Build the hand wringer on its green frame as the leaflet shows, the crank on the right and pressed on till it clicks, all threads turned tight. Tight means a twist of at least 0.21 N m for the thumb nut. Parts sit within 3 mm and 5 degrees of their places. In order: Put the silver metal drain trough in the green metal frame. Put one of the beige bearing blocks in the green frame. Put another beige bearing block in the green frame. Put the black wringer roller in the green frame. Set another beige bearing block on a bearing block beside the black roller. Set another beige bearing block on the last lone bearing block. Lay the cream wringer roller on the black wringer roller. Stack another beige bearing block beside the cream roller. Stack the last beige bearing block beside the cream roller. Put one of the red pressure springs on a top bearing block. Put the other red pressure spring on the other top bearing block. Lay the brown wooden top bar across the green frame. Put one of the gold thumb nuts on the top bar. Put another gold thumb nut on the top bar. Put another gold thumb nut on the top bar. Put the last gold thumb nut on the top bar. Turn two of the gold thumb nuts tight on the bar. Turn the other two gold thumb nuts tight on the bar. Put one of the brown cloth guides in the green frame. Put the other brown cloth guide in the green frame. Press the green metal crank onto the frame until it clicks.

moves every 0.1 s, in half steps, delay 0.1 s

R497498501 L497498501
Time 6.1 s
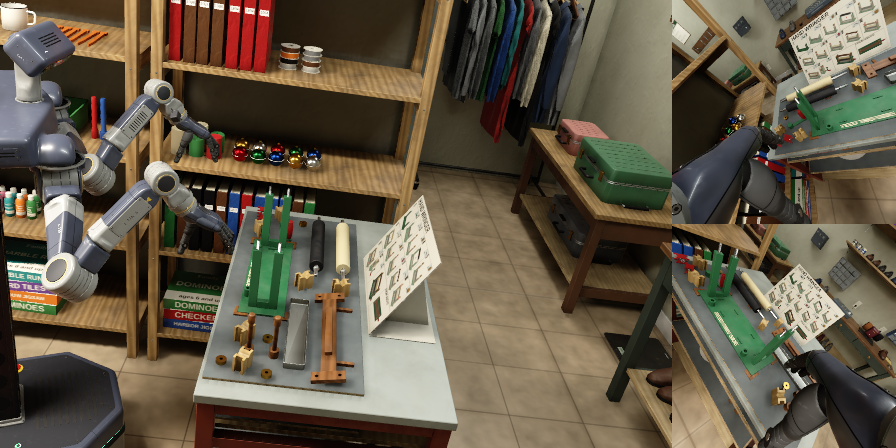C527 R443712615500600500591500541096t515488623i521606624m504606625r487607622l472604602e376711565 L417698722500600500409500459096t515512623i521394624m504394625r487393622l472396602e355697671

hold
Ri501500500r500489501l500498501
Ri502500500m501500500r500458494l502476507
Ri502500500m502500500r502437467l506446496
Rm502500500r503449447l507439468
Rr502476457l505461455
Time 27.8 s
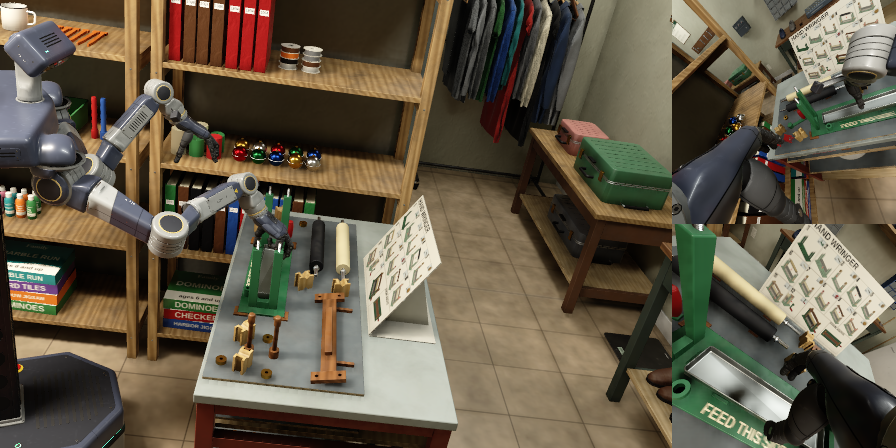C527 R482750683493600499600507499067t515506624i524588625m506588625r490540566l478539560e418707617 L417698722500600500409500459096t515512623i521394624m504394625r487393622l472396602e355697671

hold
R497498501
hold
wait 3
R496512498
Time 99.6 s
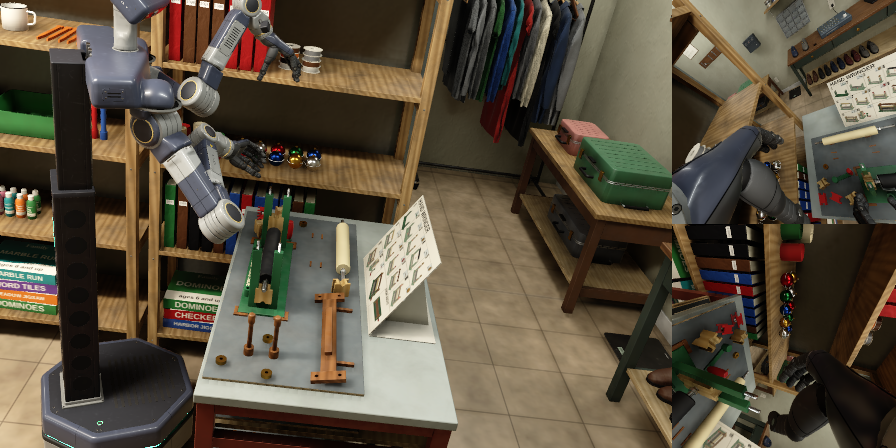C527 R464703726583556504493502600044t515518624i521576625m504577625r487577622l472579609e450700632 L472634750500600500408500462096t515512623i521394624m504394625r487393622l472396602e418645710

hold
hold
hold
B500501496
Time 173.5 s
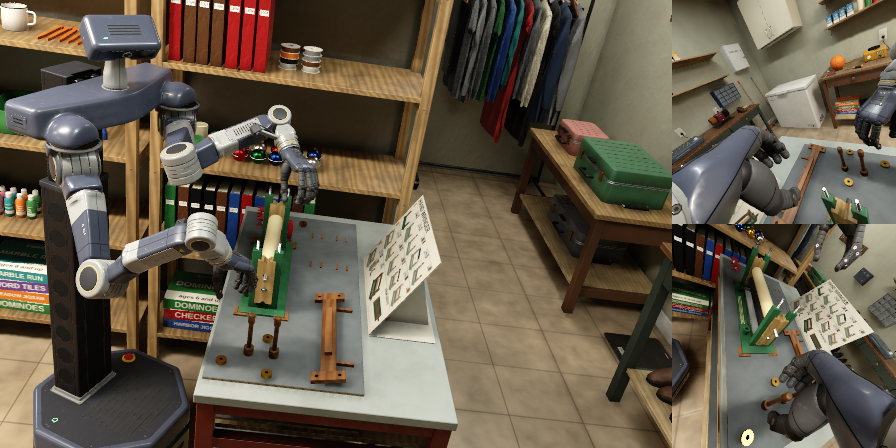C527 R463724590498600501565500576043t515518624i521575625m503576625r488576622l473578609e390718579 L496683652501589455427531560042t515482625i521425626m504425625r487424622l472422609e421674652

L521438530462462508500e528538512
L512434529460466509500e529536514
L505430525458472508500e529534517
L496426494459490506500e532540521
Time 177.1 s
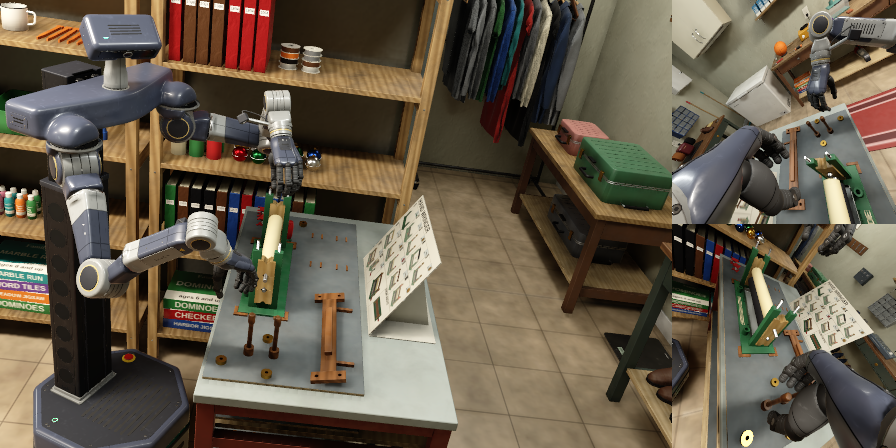C527 R463724590498600501565500576043t515518624i521575625m503576625r488576622l473578609e390719579 L483685659502600495464505593042t515482625i521425626m504425625r487424622l472422609e471681750

L502512523507500504500e494492521
L501508516e496494509
L498504508502500501500e497496505
L497502505
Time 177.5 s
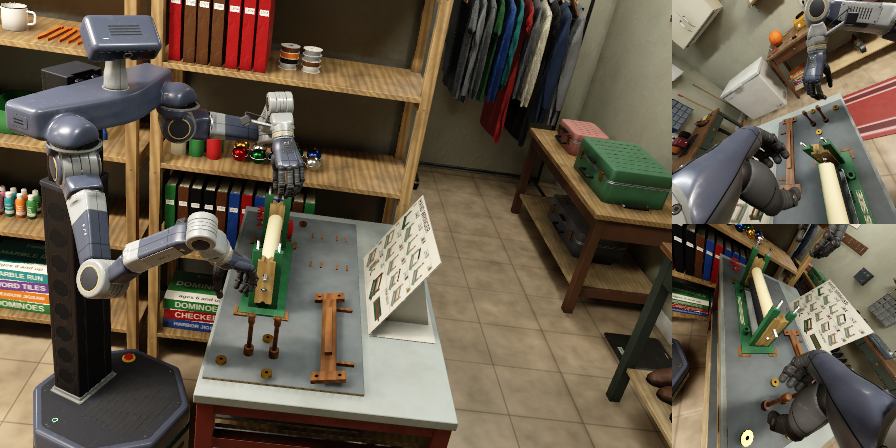C527 R463724590498600501565500576043t515518624i521575625m503576625r488576622l473578609e390718579 L484688664500600499463500593042t515482625i521425626m504425625r487424622l472422609e469679753

hold
hold
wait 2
L498498499
L496498498
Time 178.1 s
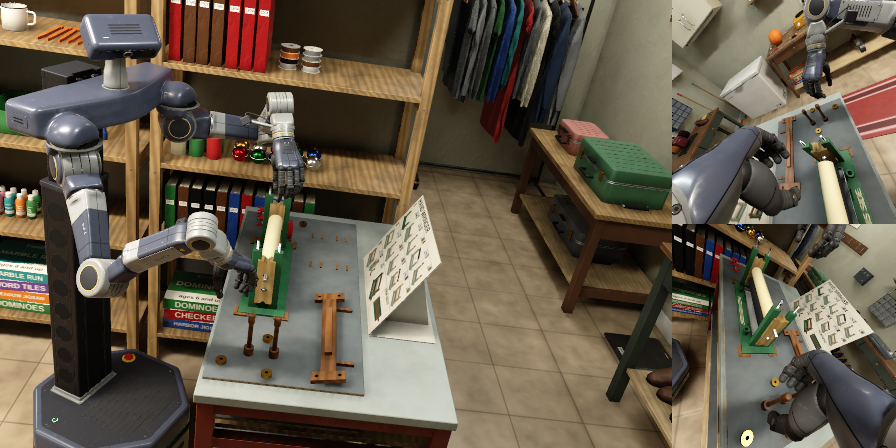C527 R463724590498600501565500576043t515518624i521575625m503576625r488576622l473578609e390718579 L484688664500600500463500593042t515482625i521425626m504425625r487424622l472422609e469679754

hold
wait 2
Lt500502500i500497500m500499500
Lt500510501i501488501m500492501r500508498l501504500
Lt500521501i501481501m501482502r501525482l503519494
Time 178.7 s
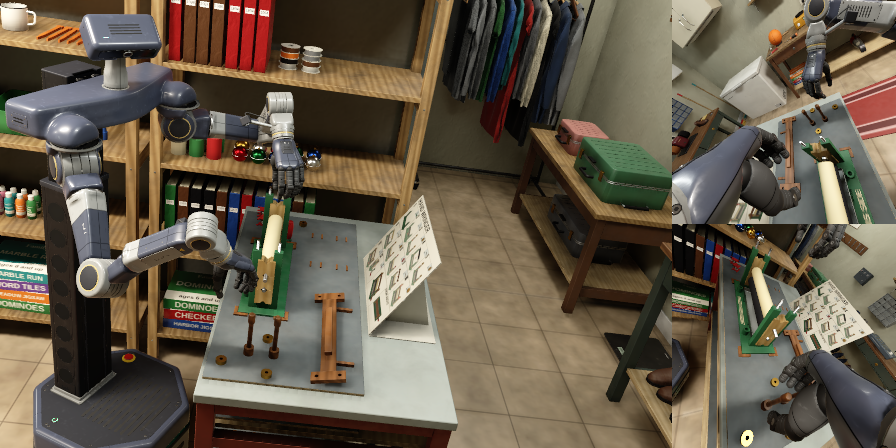C527 R463724590498600501565500576043t515518624i521575625m503576625r488576622l473578609e390718579 L484688664500600500463500593048t515485625i521421626m504423625r487426621l473423609e469679753

Lt500526499i502475499m502474501r502536458l507537475
Lt500520497i502484498m502477499r502525452l505533458
Li501489497r501509465l503518462
Ll500502476
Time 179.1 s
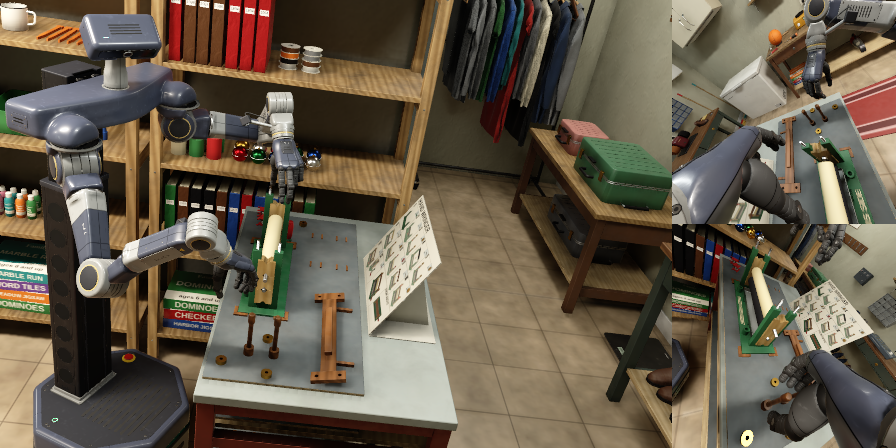C527 R463724590498600501565500576043t515518624i521575625m503576625r488576622l473578609e390718579 L484688664500600500463500593096t515511623i524397625m506395626r490460571l479462570e469679753

Ll500499491
R497498501 Li500499500r500500498
R497480501e504486488 Ll501500498
R497456501e506468474
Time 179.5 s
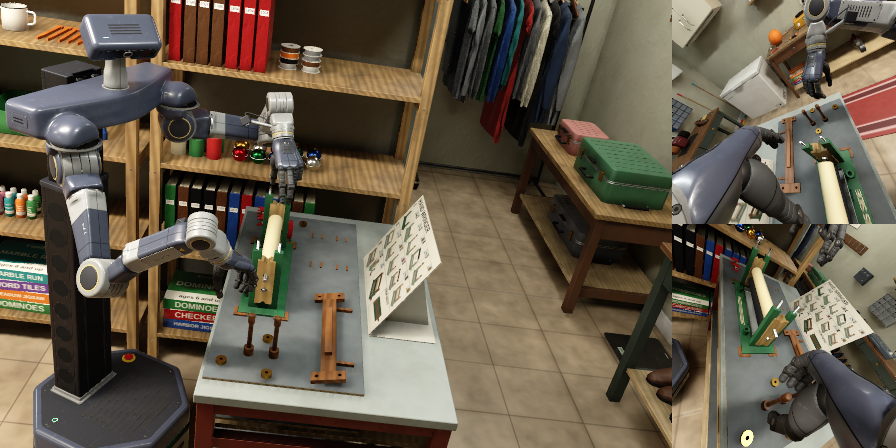C527 R463722590498600501565500576043t515518624i521575625m503576625r488576622l473578609e390717578 L484688664500600500463500593096t515512623i523393624m506394625r490460566l478461560e469679753

R497434501e505446458
R499422502e501428449
R498430499e499432457
R497448501e497448470
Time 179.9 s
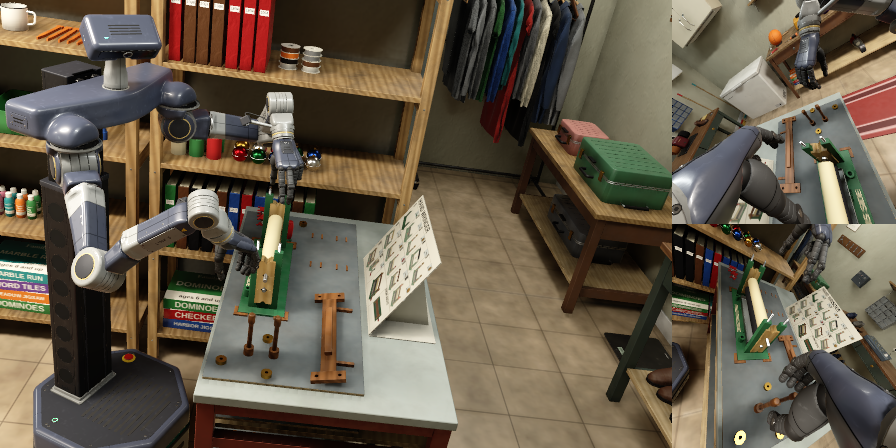C527 R463706590498600501565500576043t515518624i521575625m503576625r488576622l473578609e390704568 L484688664500600499463500593096t515512623i523394624m506394625r490460566l479461560e469679753

R497472501e499470484
R497490501e500490496
hold
hold
hold
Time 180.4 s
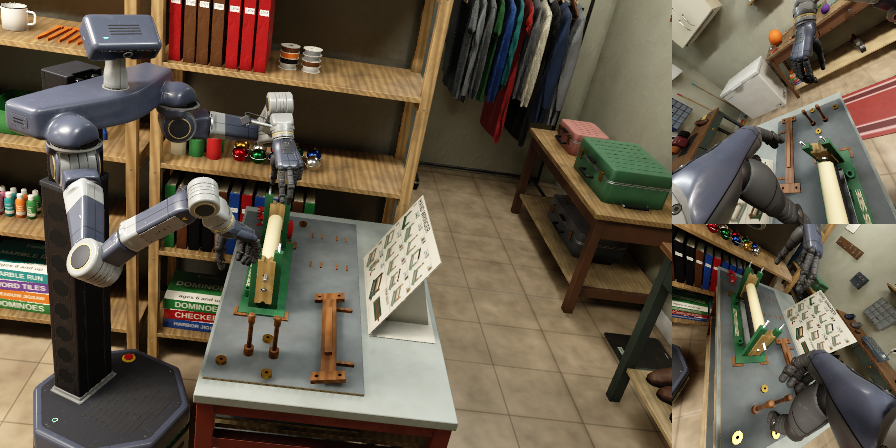C527 R463704590498600501565500576043t515518624i521575625m503576625r488576622l473578609e390700566 L484688664500600500463500593096t515512623i523394624m506394625r490460566l479461560e469679753

hold
hold
R498500499
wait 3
B500499503
B499496513
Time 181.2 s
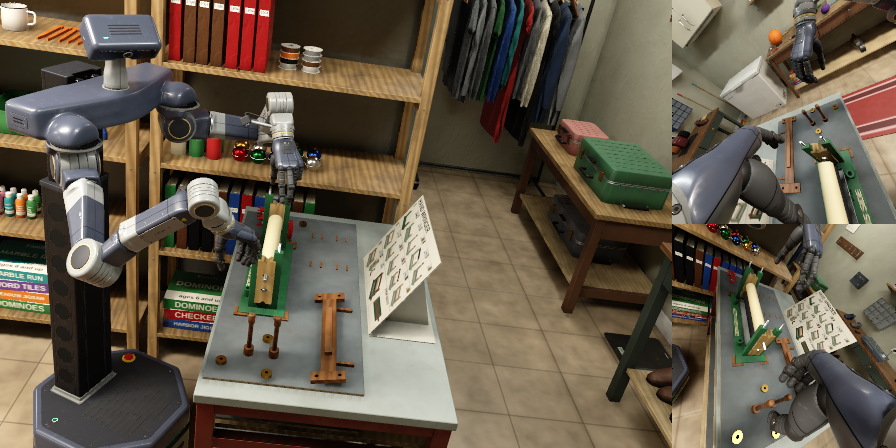C527 R463704590498600501565500576043t515518624i521575625m503576625r488576622l473578609e390700566 L484688664500600500463500593096t515512623i523394624m506394625r490460566l479461560e469679754

B498491528
B498485543
B498481555
B497479563
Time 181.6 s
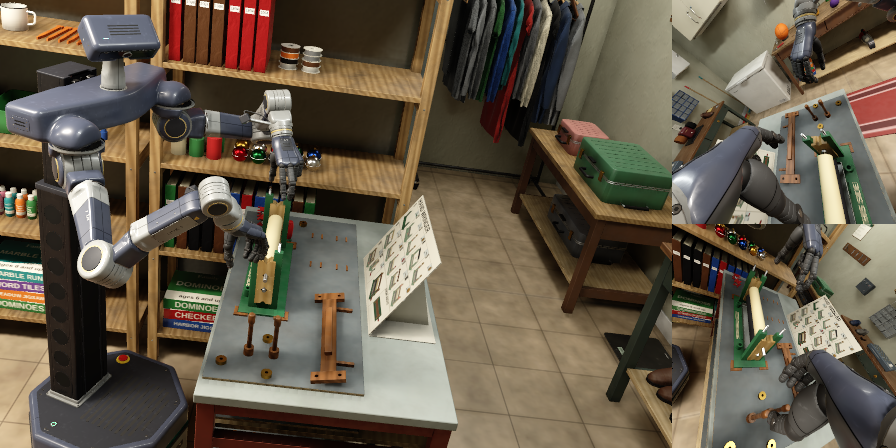C527 R471704598498600501555500584043t515518624i521575625m503576625r488576622l473578609e402700565 L483688675500600499452500587096t515512623i523394624m506394625r490460566l479461560e457679761

B497478566
B497478564
B498480559
B498484549
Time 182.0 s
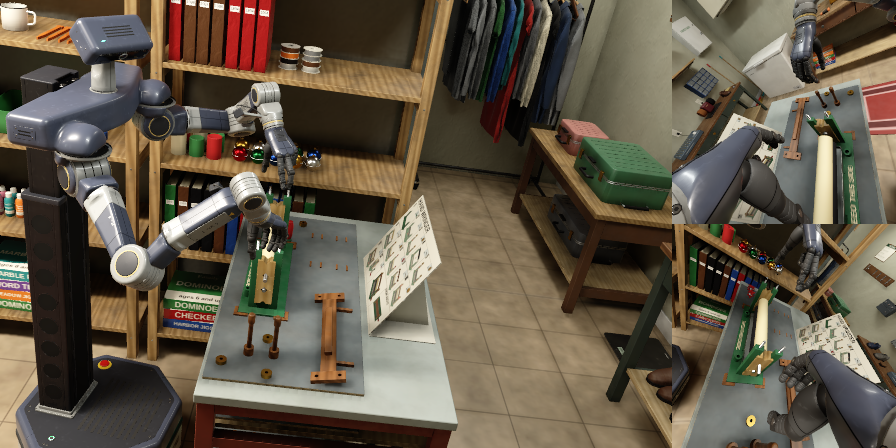C527 R480704611498600501539500592043t515518624i521575625m503576625r488576622l473578609e420700567 L478688688500600499437500578096t515512623i523394624m506394625r490460566l479461560e435679770

B498488536
B499493520
hold
hold
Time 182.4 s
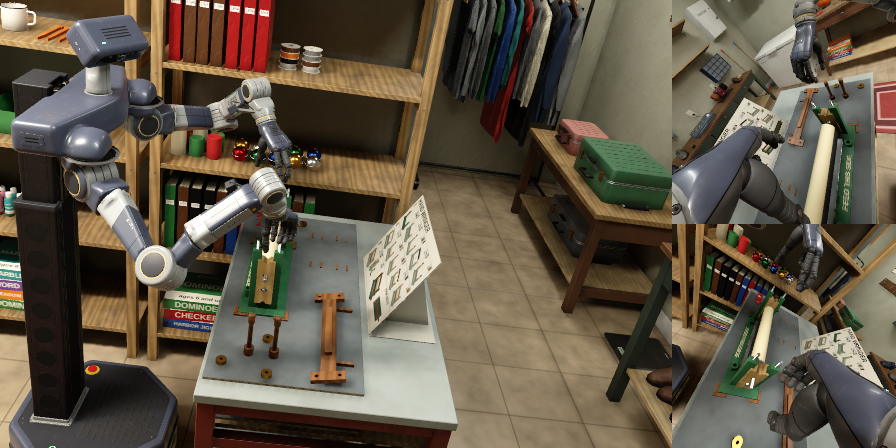C527 R484704618498600500530500595043t515518624i521575625m503576625r488576622l473578609e426700568 L475688695500600499430500571096t515512623i523394624m506394625r490460566l479461560e427679772

hold
hold
hold
hold
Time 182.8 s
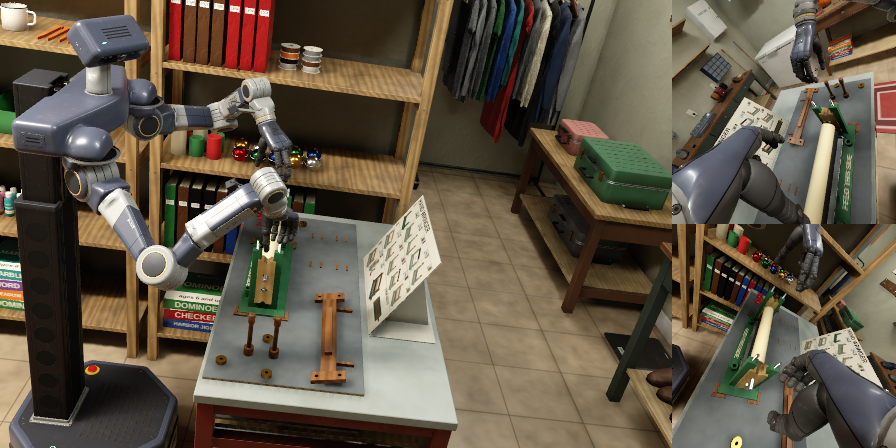C527 R484704619498600500531500595043t515518624i521575625m503576625r488576622l473578609e426700568 L475688695500600499430500572096t515512623i523394624m506394625r490460566l479461560e427679772

hold
hold
L496510521500496500500t500497501i500503501m500503500
L495522545500494500500t500489501i500512501m500512500
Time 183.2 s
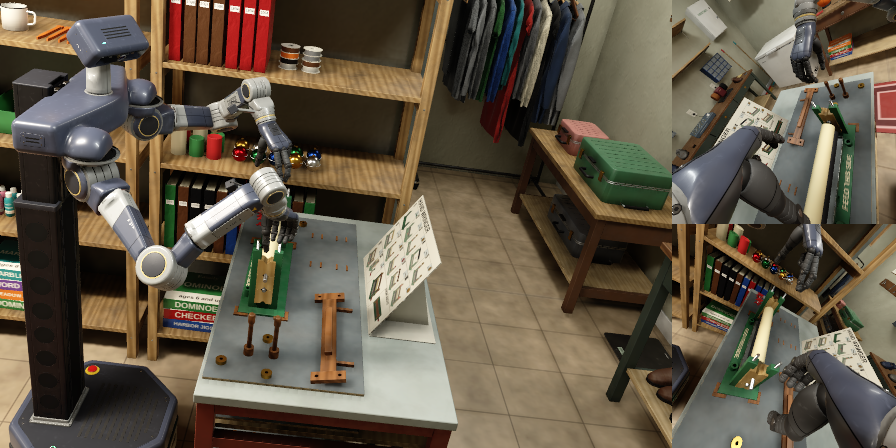C527 R484704618498600500531500595043t515518624i521575625m503576625r488576622l473578609e426700568 L475689697500600500429500571096t515512623i523395624m506394625r490460566l479461560e426680773

L494532571500490500500t500488501m500512500
L493542590500486500500t500488500i500511500m500512500e435544541
L492550606500484500500t500489500i500511500m500512500e422550539
L491554612500484500500t500487500i500512500m500512500e414554533
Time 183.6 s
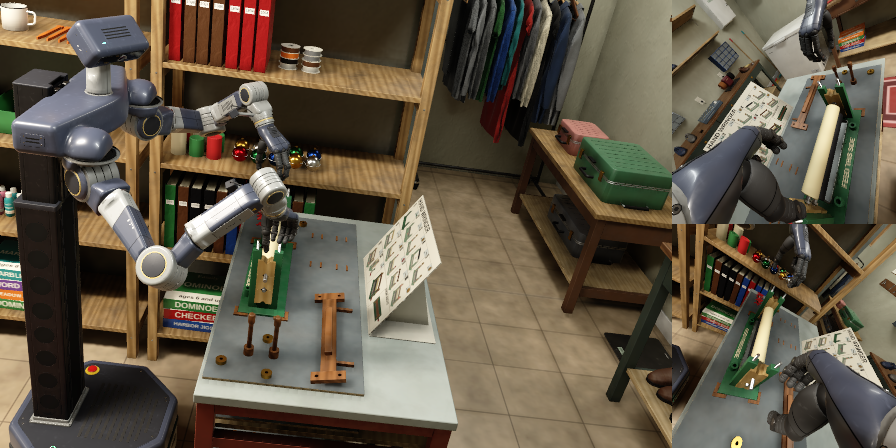C527 R484704619498600500531500595043t515518624i521575625m503576625r488576622l473578609e426700568 L474698716500600499422501563071t515497624i523410626m506410625r490460566l479461560e412690781

L490556614500484500500t500486500i500511500m500512500e414552524
L492556614502482501500t500498500i500499500m500501500e418548517
L492558614502482501500t500494500i500502500m500503500r500500499e425544507
L493560613502484501500t500499500i500504500m500504500r500499500e433542500
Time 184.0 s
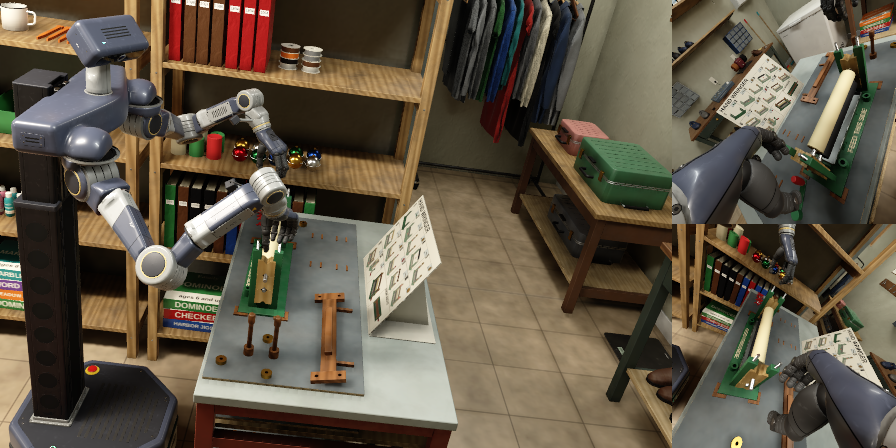C527 R484704619498600500531500595043t515518624i521575625m503576625r488576622l473578609e426700568 L472713745500600499414500551052t515486624i523418626m506419625r490460566l479461559e393702785

L494572602502486501500t500496500i500504500m500505500e439542492
L493586590503486499500t500498500i500505500m500504500e445546484
L494600571501488498500t500493499m500503499e454552475
L495610549500492500500t500499500m500501500e464552469
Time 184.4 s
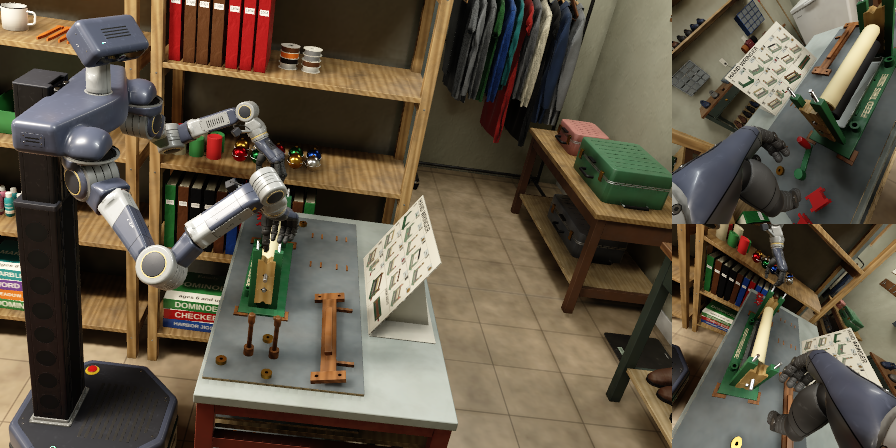C527 R484704619498600500531500595043t515518624i521575625m503576625r488576622l473578609e426700568 L471734763500600499410500543041t515481624i523424626m506424625r490459566l479461559e380712781

L497604528t500494499i500503499m500503499r500500499e474546467
L498590513503498499500t500502501i501500500m500500501r500501500e482540469
L498568504t500502500i500499500e489528477
L498544499
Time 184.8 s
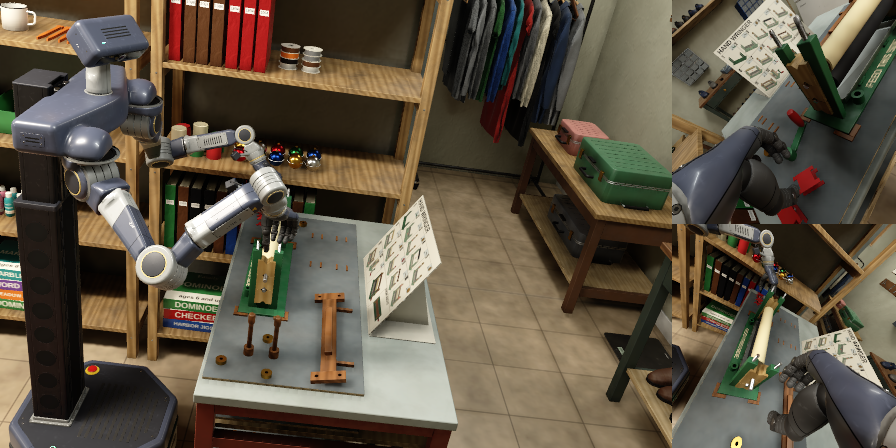C527 R484704619498600500531500595043t515518624i521575625m503576625r488576622l473578609e426700569 L471752766500600500409500541042t515481624i524424625m506425626r490460566l479461559e375721775

L498520499
hold
L498498499
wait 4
L496514498
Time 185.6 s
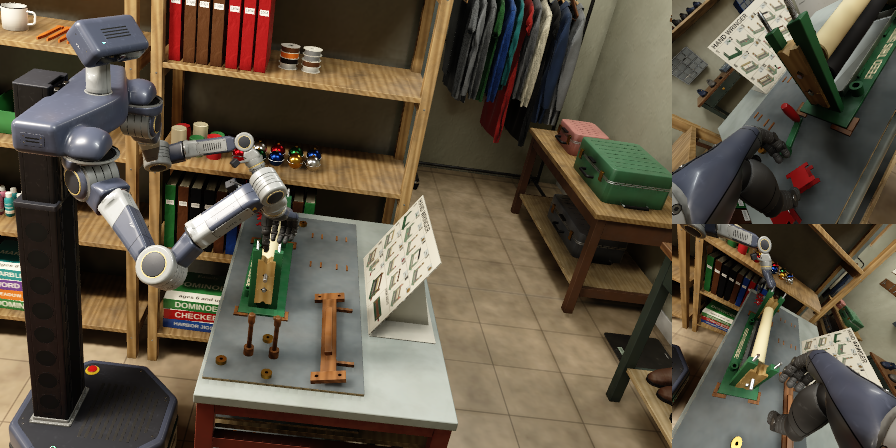C527 R484704619498600500531500595043t515518624i521575625m503576625r488576622l473578609e426700568 L471754766500600500409500541043t515482624i523424625m506424626r490460566l479461559e374722774

L495530497
L496538498
L496542498
L498536499
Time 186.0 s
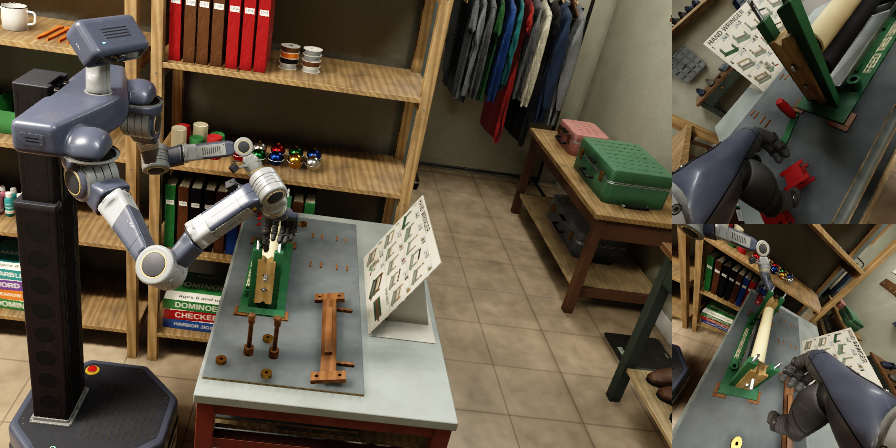C527 R484704619498600500531500595043t515518624i521575625m503576625r488576622l473578609e426700568 L471761766500600500409500541043t515482624i523424625m506424626r490460566l479461559e373726770

L498526499t500496500i500504500m500505499
L498514499t500488500i500512500m500513499
Li500512500
Lt500489500i500512500m500512500
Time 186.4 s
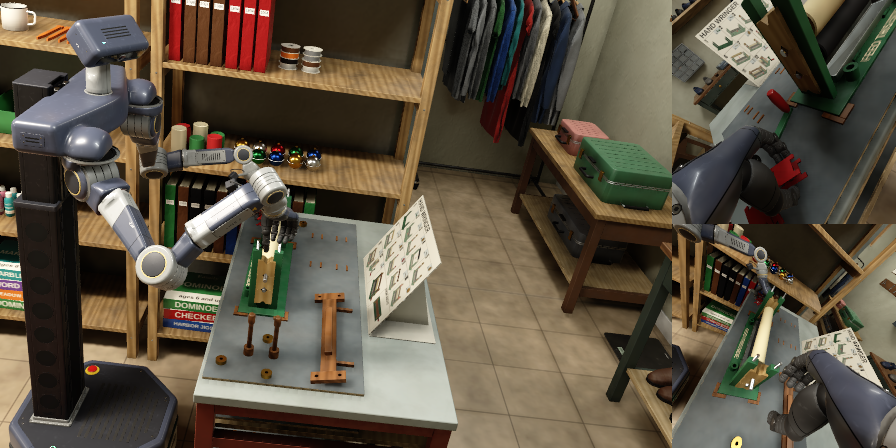C527 R484704619498600500531500595043t515518624i521575625m503576625r488576622l473578609e426700568 L471766766500600500409500541028t515475624i523431626m506433625r490460566l479461559e373727769

Lt500491500i500506500m500504500
Lt500503500i500506500
Lt501497499i500502499m500502499r500499500
Lt501489496i499506497m500506497r500499498l500499498
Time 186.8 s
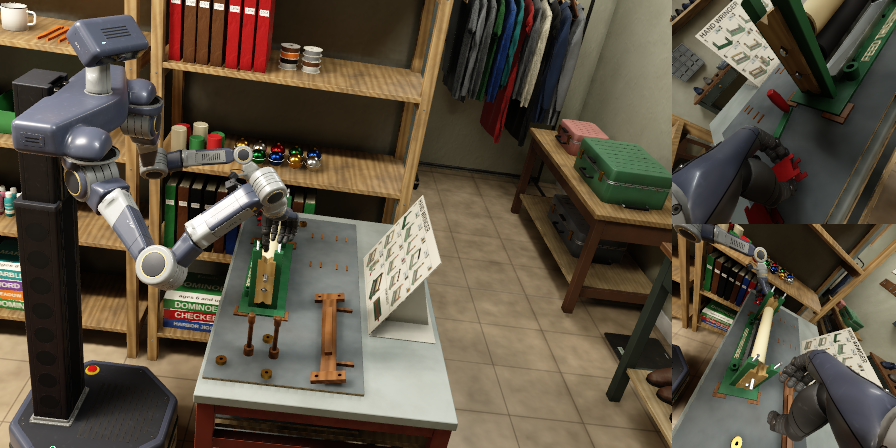C527 R484704619498600500531500595043t515518624i521575625m503576625r488576622l473578609e426700568 L471766766500600500409500541018t515472625i524439626m506438625r490460566l479461559e373727769

Lt502479493i499507497m500508496r500500497l501500497
Lt501486496i499505498m500505498r500500497l501500497
L498494499t501488497r500500497l501500497
L498476499m499506498r500500497
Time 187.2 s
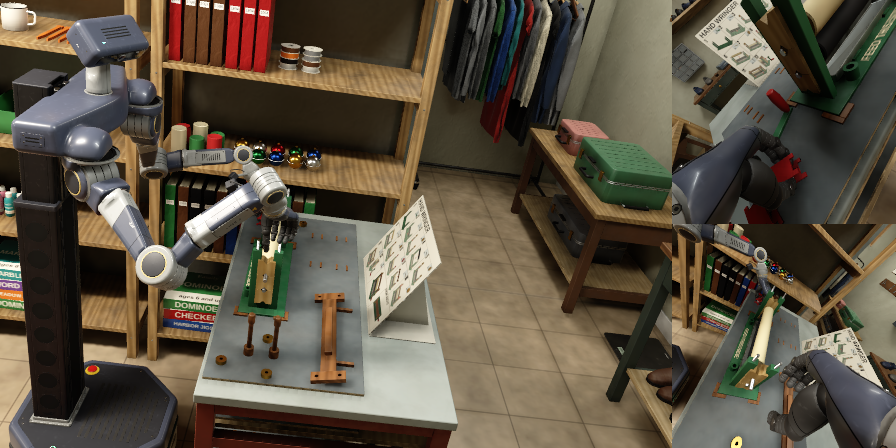C527 R484704619498600500531500595043t515518624i521575625m503576625r488576622l473578609e426700568 L471766766500600500409500541015t515469624i524439625m506439625r490460562l479461556e373727769

L498456499r500500497l500500498e504482518
L498442499r500500497l500500498e506476523
L498434499t502487496i499507498m500507497l500499498e510476525
L500426496498504499500t502485495i499508498r500499497l500499498e515472528
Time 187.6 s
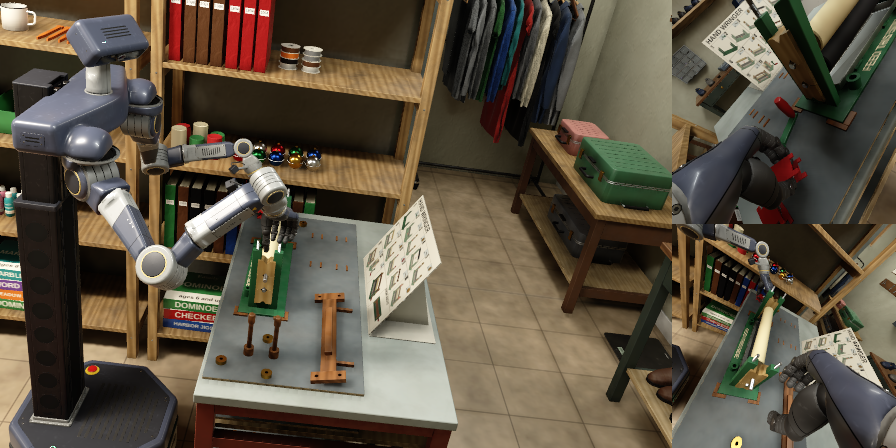C527 R484704619498600500531500595043t515518624i521575625m503576625r488576622l473578609e426700568 L471754766500600500409500541015t515469624i524439625m506440625r490460559l479460553e374723773

L502422487498510499500t502483494i498509497m500508496e522466531
L507424468500524500500i498509497l500499499e536460531
L513428448500538500500r500499499l500499499e553456529
L518426437500548500500m500508497e568450525
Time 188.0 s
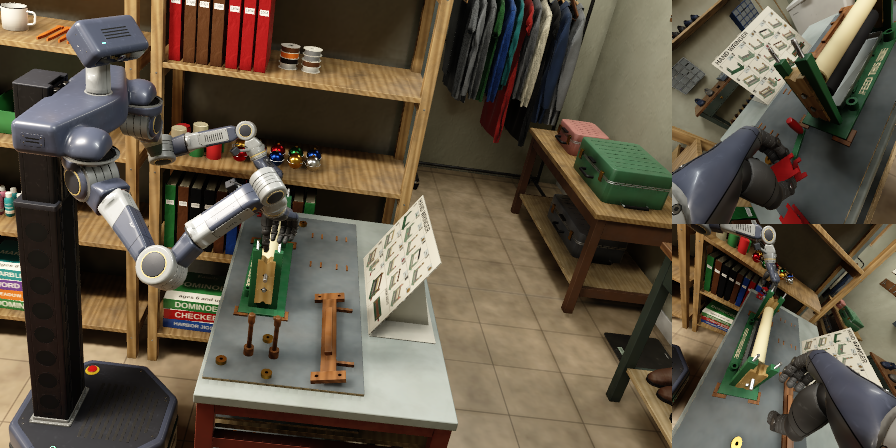C527 R484704619498600500531500595043t515518624i521575625m503576625r488576622l473578609e426700568 L472739761500600500415500553014t515469623i524439625m506440624r490459557l478459552e381714780

L519422431500554500500e580444520
L521418428500556500500r499499499l500499499e586440512
L521418428500554500500e590438503
L518418428500554500500e591438492
